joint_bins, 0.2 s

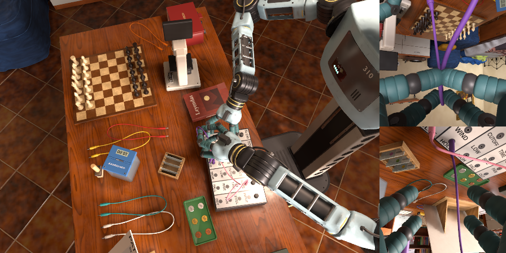R joints 66 42 -88 114 41 -52 -46, 501 -25 964, 50 41 -76, -64 77 0, 49, tips 19 -33 131, 19 33 131, -19 32 131, -19 -32 131. L joints 78 47 -80 101 -84 34 74, 571 19 1127, 40 -77 -50, 89 46 0, 0, tips 19 4 110, 19 -6 110, -19 -7 129, -19 6 129. Torso joints 776. Base. Camera 688 334 1874, -10 -43 -90, -96 27 -2

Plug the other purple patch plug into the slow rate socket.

136 126 137 122 133 113 140 111 128 128 128 128 128 128 128 128 128 128 128 128 128 128 128 127 129 128 127 0 128 128 128 128 128 128 128 128 128 128 128 128 128 128 128 128
